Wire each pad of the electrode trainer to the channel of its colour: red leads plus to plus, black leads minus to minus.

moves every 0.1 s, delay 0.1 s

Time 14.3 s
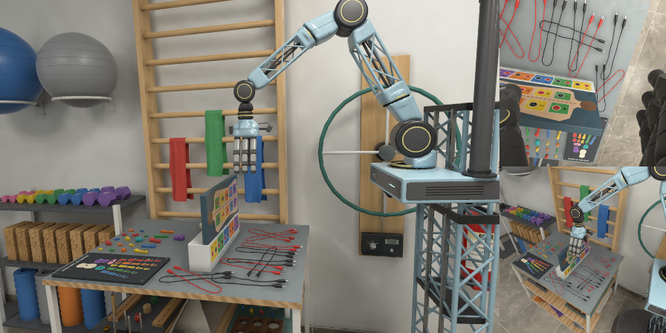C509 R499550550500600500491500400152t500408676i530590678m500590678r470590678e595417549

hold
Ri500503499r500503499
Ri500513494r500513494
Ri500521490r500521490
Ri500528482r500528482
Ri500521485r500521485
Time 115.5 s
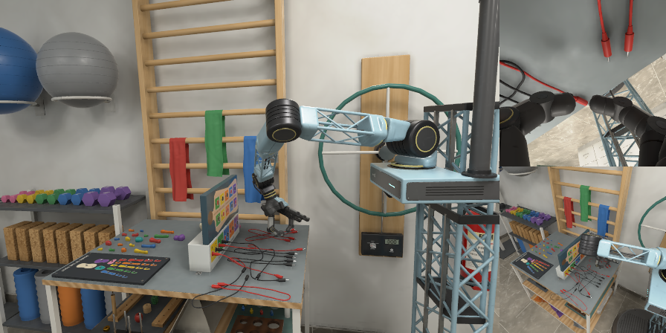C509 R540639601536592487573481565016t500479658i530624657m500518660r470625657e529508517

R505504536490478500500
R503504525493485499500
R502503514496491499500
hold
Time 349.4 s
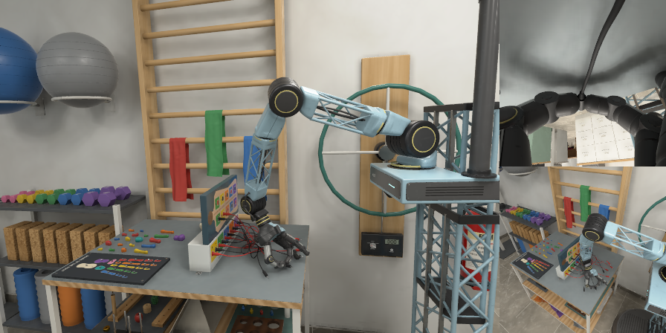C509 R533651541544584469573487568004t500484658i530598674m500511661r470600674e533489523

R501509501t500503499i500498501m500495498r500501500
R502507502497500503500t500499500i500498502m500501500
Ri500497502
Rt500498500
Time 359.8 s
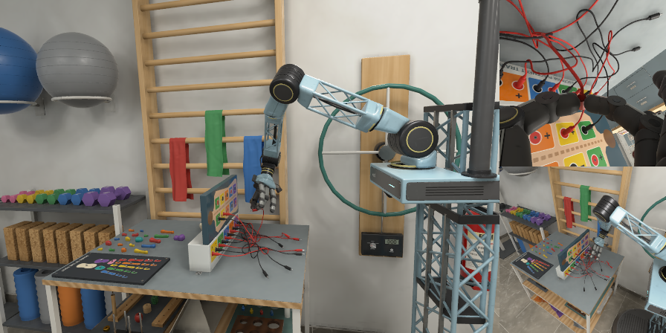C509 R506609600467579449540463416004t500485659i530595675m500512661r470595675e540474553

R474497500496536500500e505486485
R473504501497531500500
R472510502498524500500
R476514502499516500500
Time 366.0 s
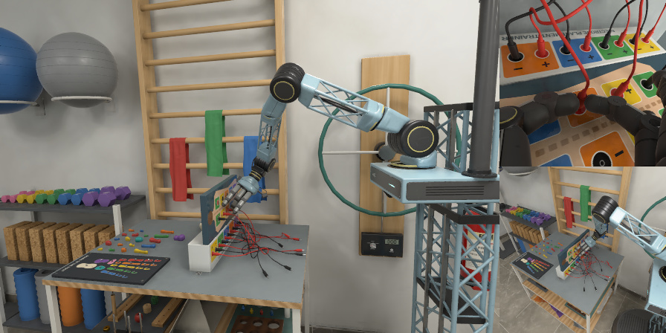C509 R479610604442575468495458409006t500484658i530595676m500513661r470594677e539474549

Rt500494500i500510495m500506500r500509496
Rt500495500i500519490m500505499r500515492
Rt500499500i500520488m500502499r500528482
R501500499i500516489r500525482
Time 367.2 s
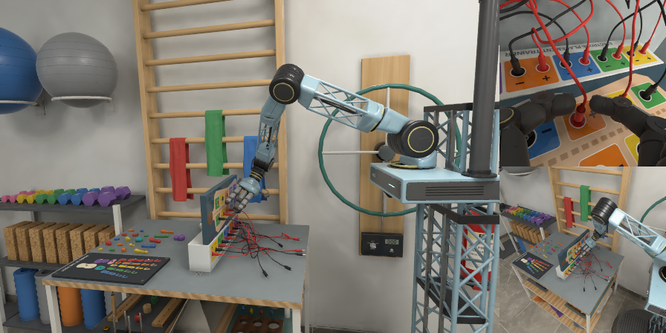C509 R482613602448579467493458410015t500480658i530624657m500518661r470625657e538475547

Rt500505500m500494500
Rt500505500
Rt500504500m500494500
Rt500504500m500494500
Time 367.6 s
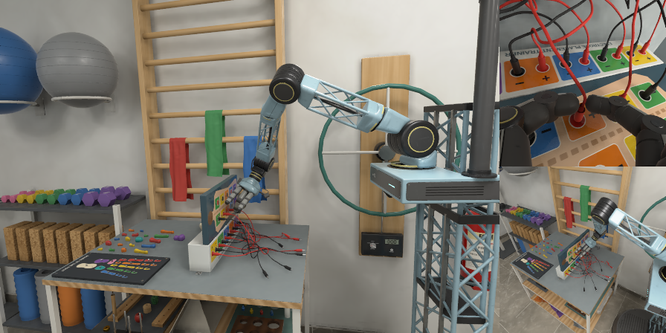C509 R482613602448579467493458410004t500485658i530624657m500512661r470625657e538475547

Rt500504500m500494500
Rt500503498m500494497
Rt500511493i500494505m500482488r500497503
Rt500518487i500493506m500471478r500493506
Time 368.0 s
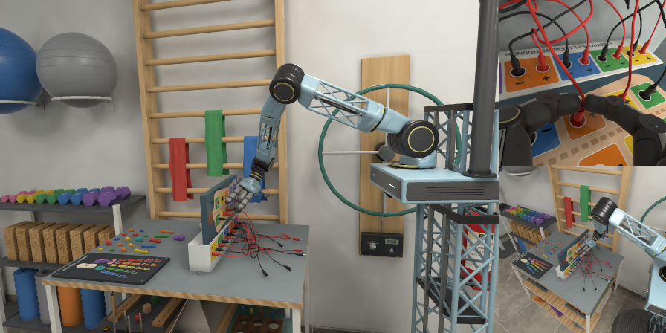C509 R482613602448579467493458410000t500486658i530624658m500510661r470624657e538475547

Rt500520486i500493506m500469476r500493506
R498499500t500519487i500492506r500492506
R495498501i500492506m500471478r500492506
R492498502i500492506r500492506
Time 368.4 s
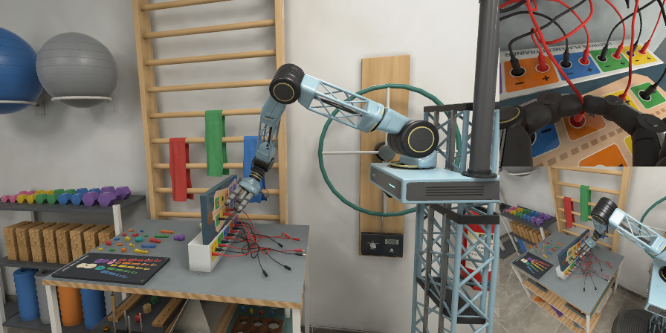C509 R482612602449579467493458410000t500487657i530614665m500508659r470615665e538475547

R489498502t500518488i500492505r500492505
R487499502i500492505r500492505
R486499502i500492505r500493504
R486499502t500518489i500492505r500492504
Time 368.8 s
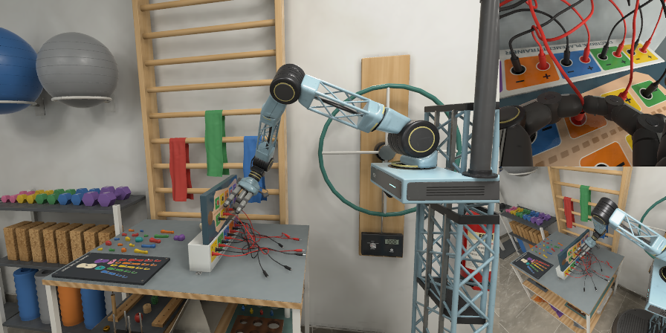C509 R481612603448579467492458410000t500488656i530605671m500509658r470606671e538475547

R486499501
R488499501r500494503
R493499501i500499500r500494503
R499498500
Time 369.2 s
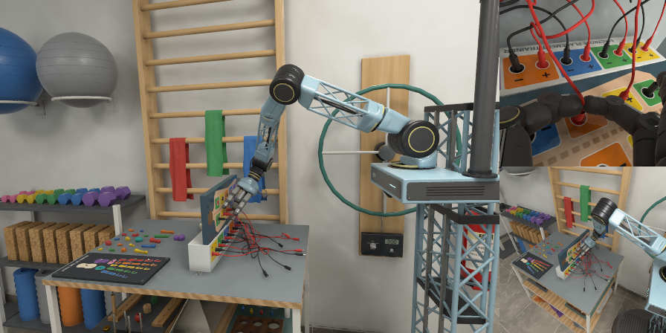C509 R480612602448579468492458410000t500488656i530599675m500509659r470598675e538475547

R502499499
R503499499i500498501r500498501
hold
Ri500496501
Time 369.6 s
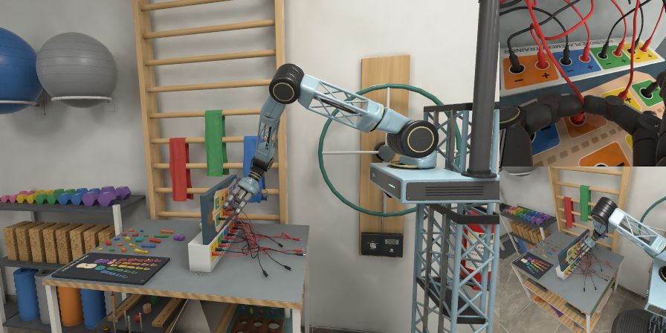C509 R481612602448579467493458410000t500488657i530598675m500509659r470595676e538475547

hold
hold
Rt500516490i500503499m500473481r500503499
Rt500507495i500513494m500486490r500514492
Rt500496500i500522487m500503499r500522487
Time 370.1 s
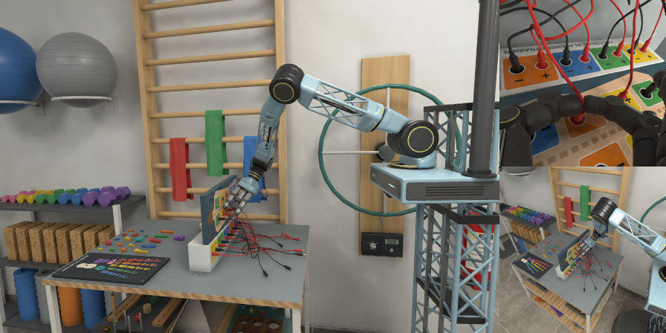C509 R481612602449579467493458410000t500487657i530597675m500509659r470596676e538475547

Rt500492501i500521486m500510500r500520487
Rt500492501i500516489m500511500r500516489
Rt500493501i500511491m500510501r500511491
Rt500497501m500503501
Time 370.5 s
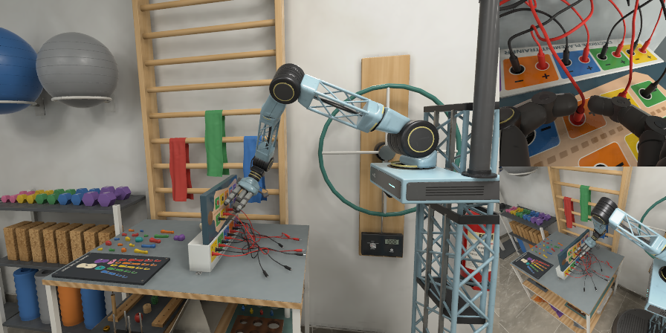C509 R481612602448579467493458410016t500480658i530622659m500519660r470622660e539475547

hold
R504497499t500501500m500498500r500503497
R510492498500499500500i500503497
R521485496501495500500i500503497r500504496
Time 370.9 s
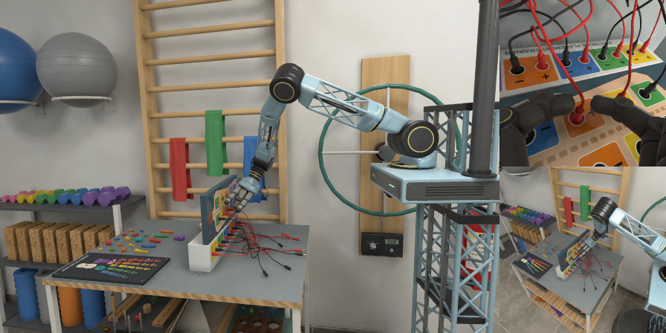C509 R483611602449579467493458410016t500479658i530619662m500519660r470622660e539473547

R534481494502489499500i500506495
R542482494503481499500e508485499
R545489494504473499500r500504496
R541495495505467499500
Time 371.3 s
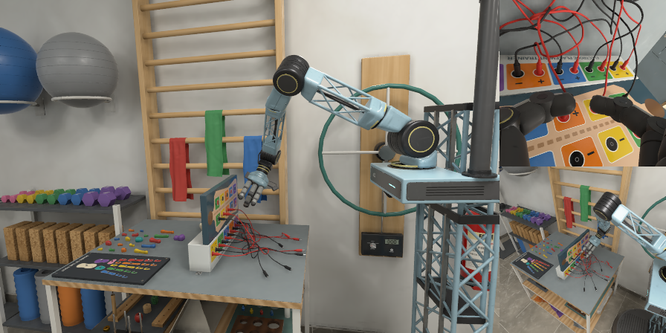C509 R498605599457581460514462409016t500479658i530624658m500518660r470622660e542467546

R534499496505463499500
R528500498505462500500
R523501500505462501500
R521501500505462502500e495508497
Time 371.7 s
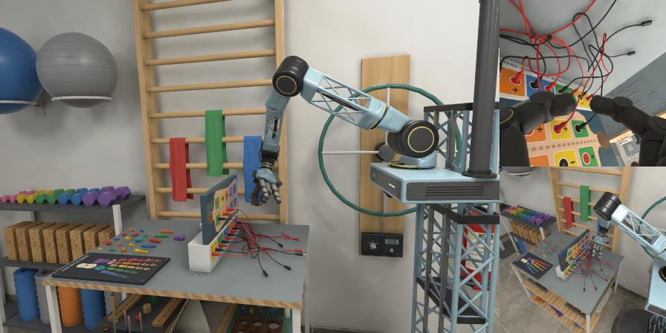C509 R511604598480584450558469425016t500479658i530625657m500518660r470622660e542468548

R521502500505462502500
R520509499505463503500
R520519500504464503500
R520531500504465504500
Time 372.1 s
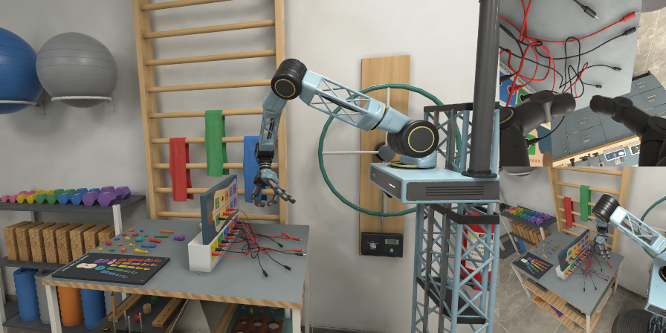C509 R518607598499587451587476456016t500479658i530625657m500518660r470622660e541471547

R519541500503466504500
R518546500503466504500
R518548501502467505500
R517545500502469505500e489528496
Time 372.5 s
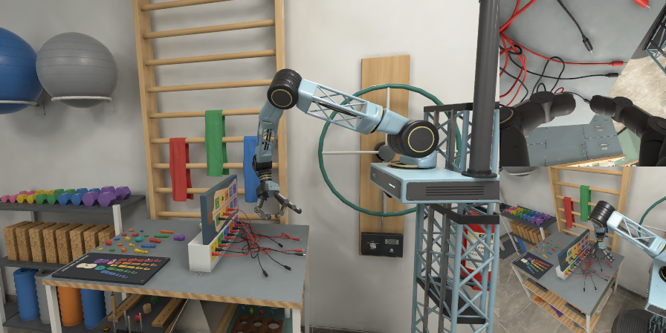C509 R527625598517589459599484507016t500479658i530625657m500518660r470622660e535482547

R516541499501472504500
R512532499501478503500
R508522500501485503500
R505512501501492502500
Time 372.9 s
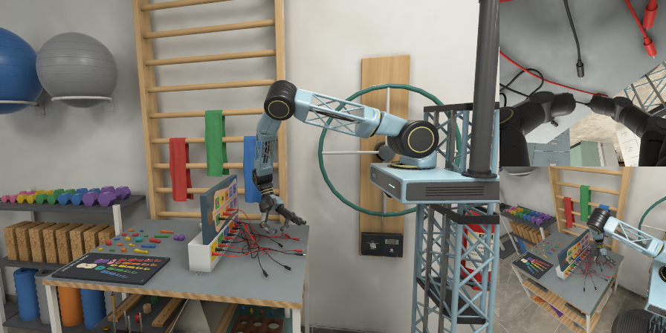C509 R533639598525591466592489538016t500479658i530625657m500518660r470622660e532490546

hold
hold
R500499500500500500500
hold
R500501500
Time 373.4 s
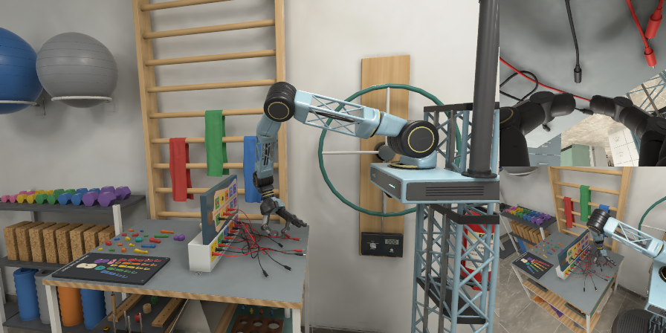C509 R533640598525591467591490540016t500479658i530625657m500518660r470622660e532491546

R500504500500499500500
R499509500499498500500
R499516500499498499500
R499522500499498499500
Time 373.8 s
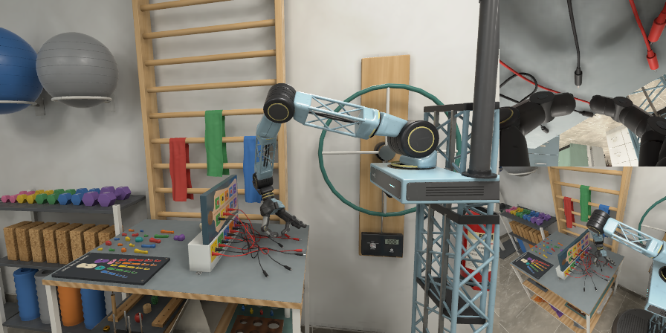C509 R533644598526591467590490542016t500479658i530625657m500518660r470622660e531494547

R500523499
R500521499
R500517499
R500513499
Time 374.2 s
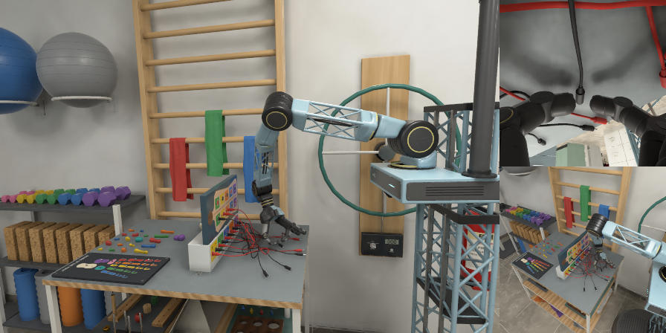C509 R533652598527590466589489543016t500479658i530625657m500518660r470622660e530501549

R501507499
hold
hold
Rt500502501m500497500r500503497
Rt500503501m500495500
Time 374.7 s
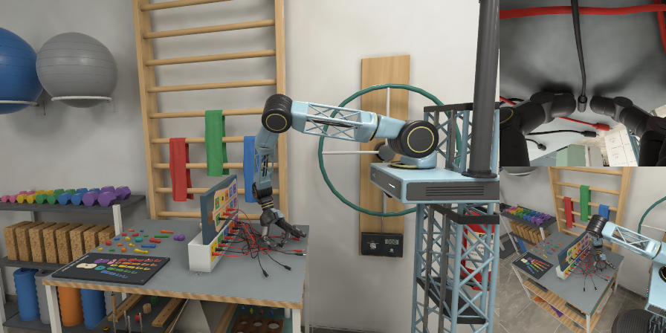C509 R533654598527590466590490543014t500480657i530625657m500518660r470622660e529501549

hold
Rt500503501m500495500
Rt500503501m500495500
Rt500498501m500499500
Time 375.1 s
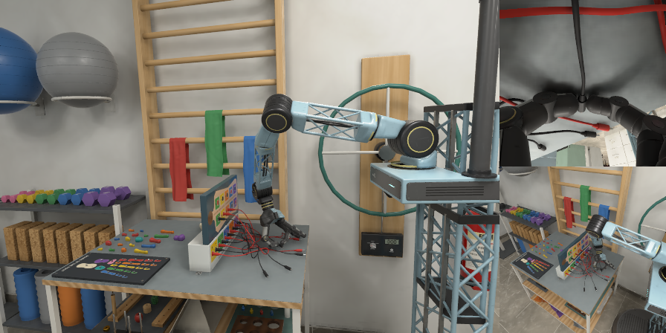C509 R533654598526590466590490543006t500484657i530625657m500513661r470621660e529501549

Rt500499500i500499501m500497498r500503498
Rt500500499i500495505m500496497r500498501
R501499500i500491507r500495504
R501495500t500502500i500491507m500496498r500492506
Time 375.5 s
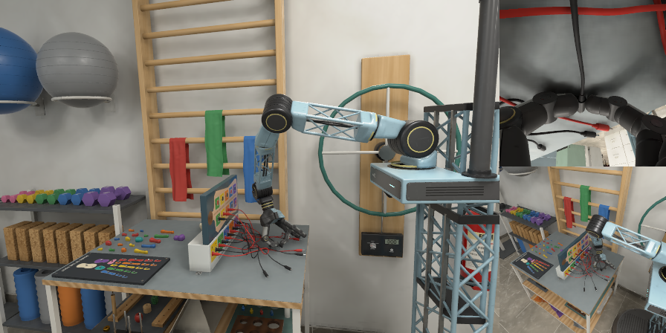C509 R533654598527590466590490543006t500483656i530620661m500512659r470619661e529501549

R501491500i500492506r500492506
R500488500i500492506m500498499r500492506
R500490500i500493505m500499500r500494504
R500494500i500496502
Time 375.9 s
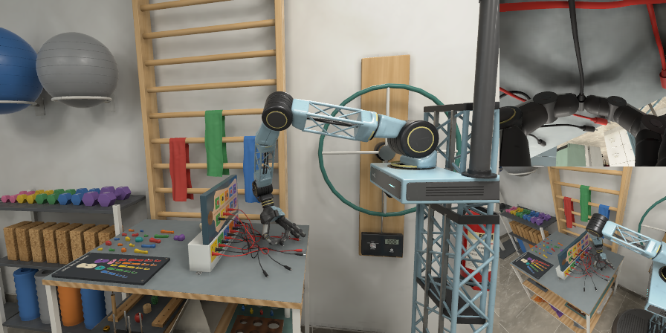C509 R533650598527590467590489543005t500483657i530611668m500512659r470611668e530498548

R500498500i500499500m500498500r500499500
hold
hold
hold
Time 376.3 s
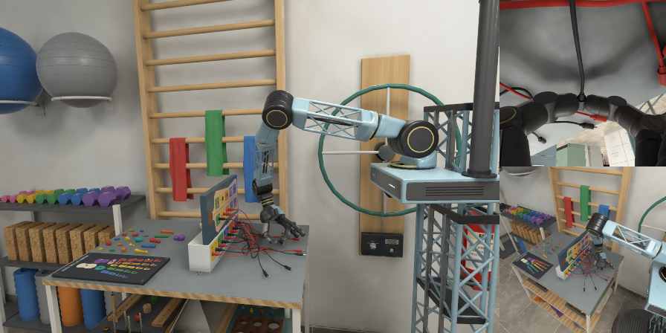C509 R533649598527590467589489543005t500483657i530609668m500512660r470609668e530498548

hold
hold
hold
R500492500
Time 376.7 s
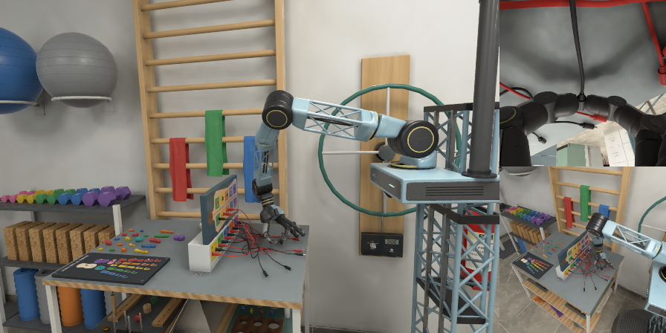C509 R533650598527590467589489543005t500483657i530610668m500512660r470610668e530498548

R499481501500501500500t500504499i500501499m500494497r500501499
R496466502500506499500t500506497i500498501m500490494r500498501
R494456503500512498500t500508496i500493504m500488493r500493504
R490450507500520497500t500509495m500486492
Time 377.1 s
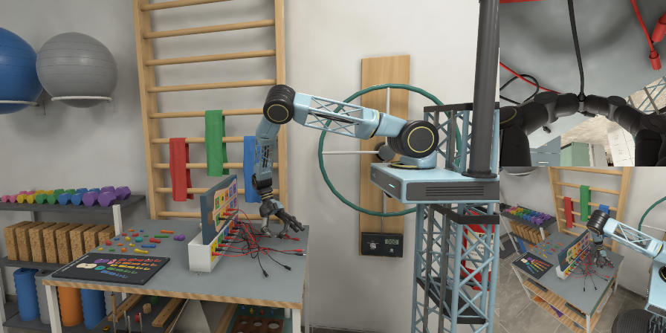C509 R532640598526590465592489538005t500484657i530609668m500512660r470609668e531493547

R487451509500526496500t500510495i500493504m500485491r500493504e509476502
R485453510499531495500t500510494i500494504m500484490r500494504
R483455510498532495500t500511494m500483490
R483456511497533495500i500498501m500482489r500498501
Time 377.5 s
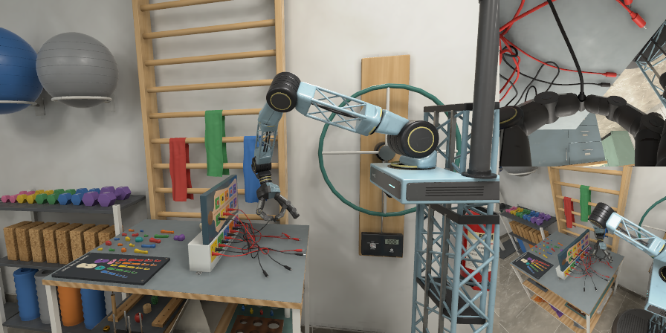C509 R526618602514589457598483497004t500484657i530600674m500512660r470600674e536480548

R483459511497533495500t500512493i500501499m500481489r500501499
R482469511497534495500i500502498m500480488
R481479510496535496500t500513492r500503499
R481490511495535497500m500479487
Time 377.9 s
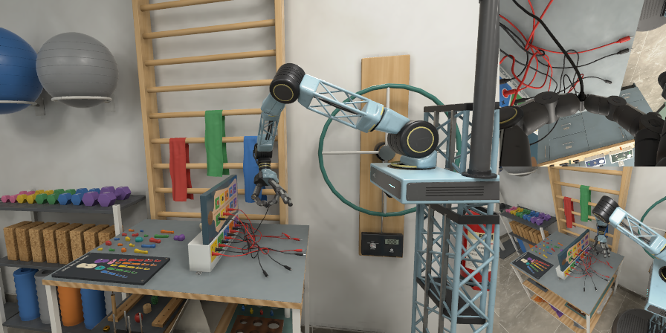C509 R518605606498587450585475453004t500484658i530601673m500512661r470601673e540473552

R481496511495535497500
R481500511495536498500t500514491i500500501m500478485r500498501e501501510
R481501511495536499500e501499507
R482501511494536499500t500515490i500498501m500477484
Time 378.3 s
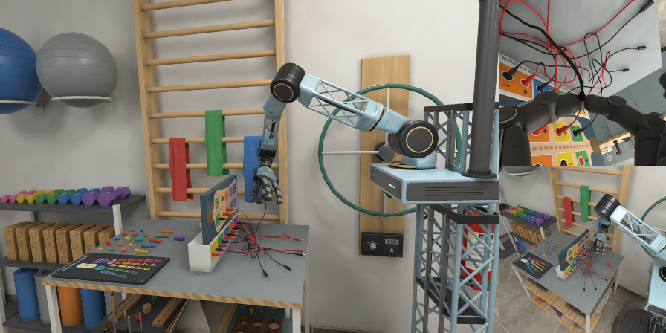C509 R509604610476584451552468421004t500484658i530602673m500512661r470601673e541473556

R481502511494536500500i500497501m500476484r500498501
R480506511495536500500
R479510511495534501500t500516489i500498501m500475482r500497501
R477516510496528501500
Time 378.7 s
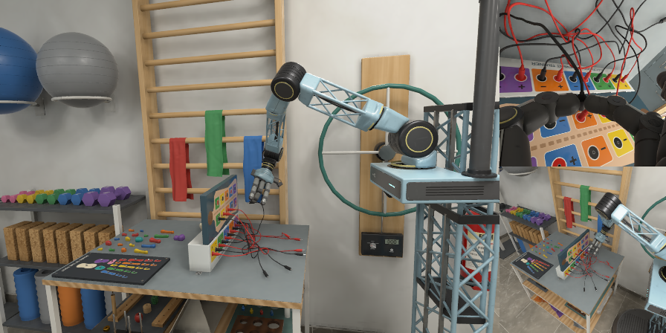C509 R502605614457581459513461409004t500484658i530599674m500512661r470600674e541472558

R476520509498521501500t500517489i500497502m500474482r500497501
R479517506499512501500m500473481r500498501
R485511504500506501500
R493505503
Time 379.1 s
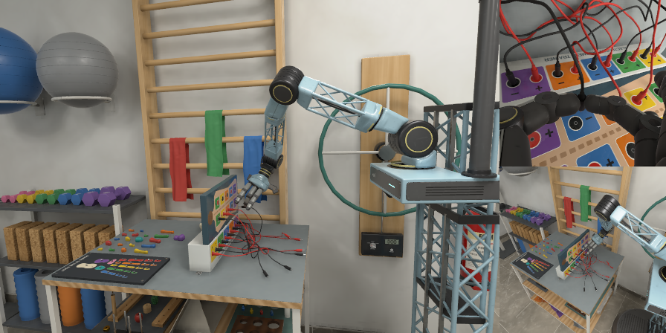C509 R492612618447579469490458410004t500484658i530596676m500512661r470596675e540476559

Rt500514491i500497501m500477485r500497501e498504497
Rt500511493i500494502m500482489r500494503
Rt500508495m500487492r500495502
R500500500i500498501r500498501
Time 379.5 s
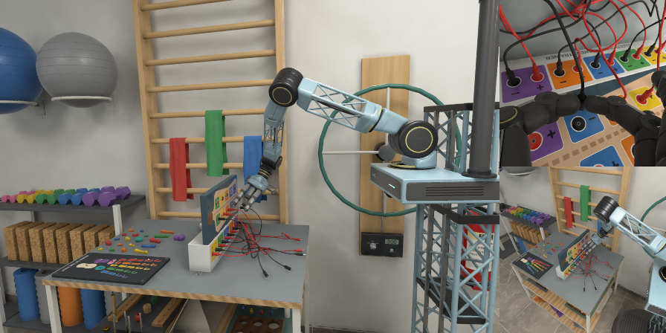C509 R492613618447579469490458410004t500484658i530592677m500512661r470593677e539477558

R498498502i500501500r500501499
R493493505500499500500
R490491507i500502499r500502499
R489494506
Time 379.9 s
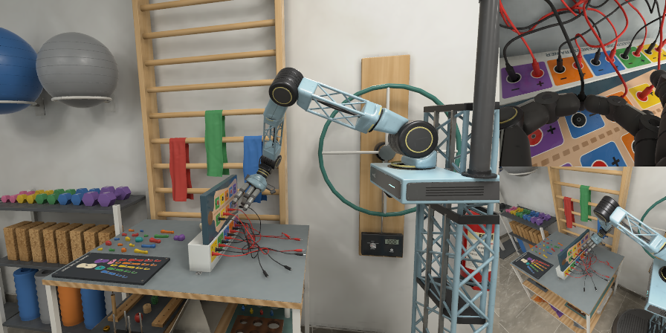C509 R489610620447579469491458410004t500484658i530593677m500512661r470593677e539476558

R491498502
R493500500
R496501500
hold
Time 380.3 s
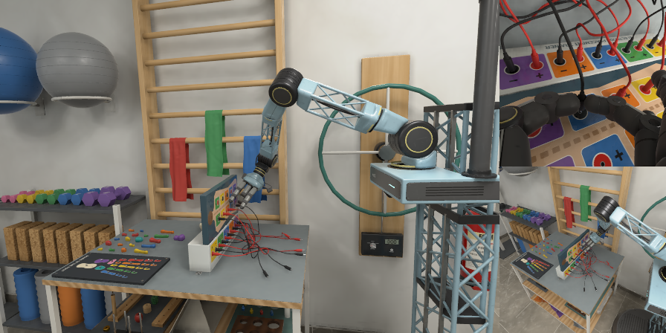C509 R487610621447579469491458410004t500484658i530594677m500512661r470593677e539477559

hold
hold
R498500500
R495501500500500499500
R494501501
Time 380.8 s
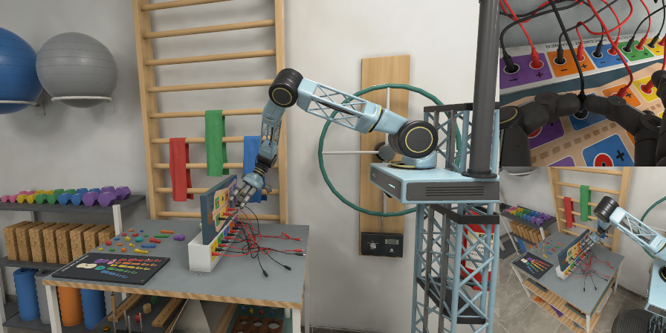C509 R486610621447579469490458410004t500484658i530594676m500512661r470593677e539477559

R495500501
hold
Rt500509494i500501500m500485491r500501500
Rt500511493m500483490
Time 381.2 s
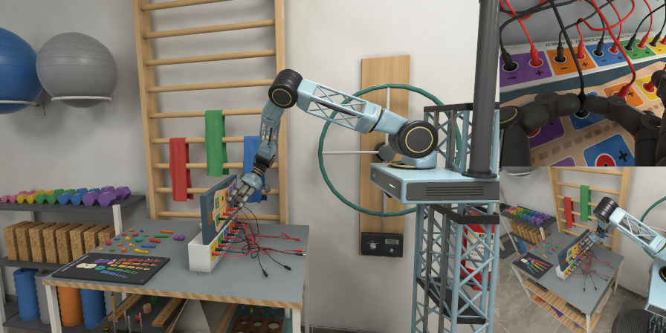C509 R484611621448579469490458410004t500484658i530594676m500512661r470594676e539478559

Rt500513492m500480488
Rt500514491m500478486
Rt500517489m500474482
R499500500t500517488m500473481
R498500500t500518488m500472481
hold
R498499499500499500500
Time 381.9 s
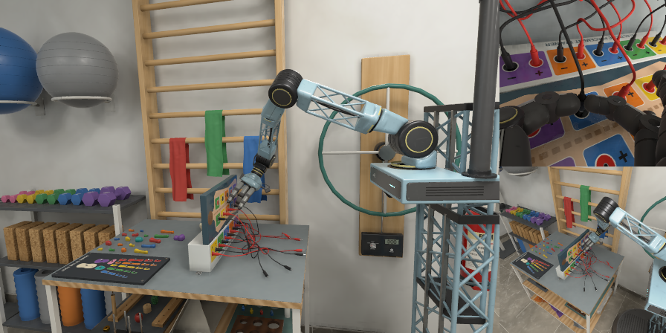C509 R484611621447579469490458410004t500485658i530595676m500512661r470595676e539478559

R498499498500498501500
R498499498500497502500
R498499497500497502500
R497499497
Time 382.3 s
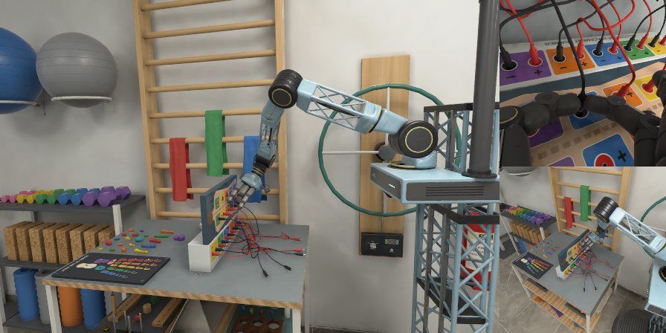C509 R484610621447579468493458409004t500485658i530595676m500512662r470595676e539478560

R495499497
R494499498
R494499498
R494499498
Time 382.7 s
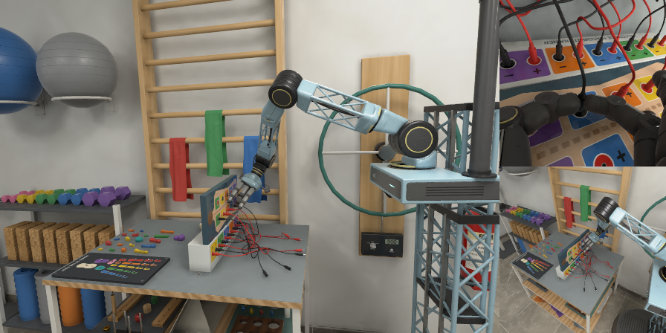C509 R483610621447578467494458409004t500484658i530595676m500511662r470595676e539479560

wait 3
R494499498t500520486m500470477
Rt500521485m500469476
hold
R496499497t500516489m500475483
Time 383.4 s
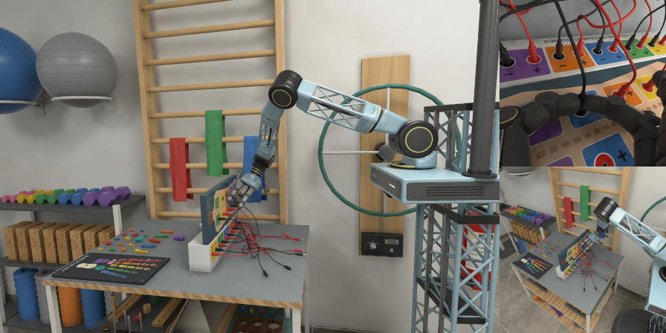C509 R483610621447578467494458409004t500485658i530595676m500512662r470595676e539479560

Rt500506497m500491495
Rt500499500m500500501
Rm500501500
R497500498t500499499
Rt500499500m500502500
